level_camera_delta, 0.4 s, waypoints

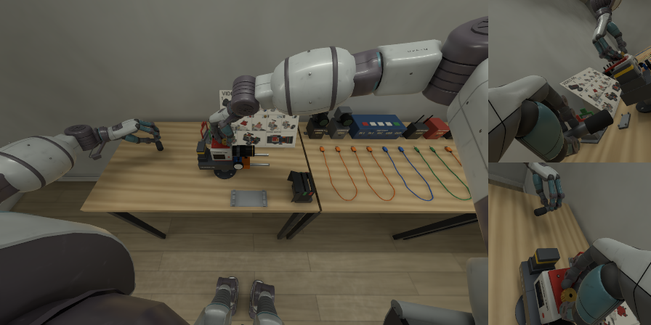R -81 495 472, 6 100 -5, -73 8 67, 20, tips 20 37 153, 34 76 154, 9 77 154. L -431 561 556, 55 77 33, -67 64 -38, 14, tips 22 -40 153, 34 -73 155, 9 -74 154. Base. Head 8 54. Camera 718, 0 81 59, 100 0 0

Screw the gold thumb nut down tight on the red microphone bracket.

R498500500500579500486t502511497i499497499m499497499 L499501500500500500487t502482495i499508497m500509496 B500500500
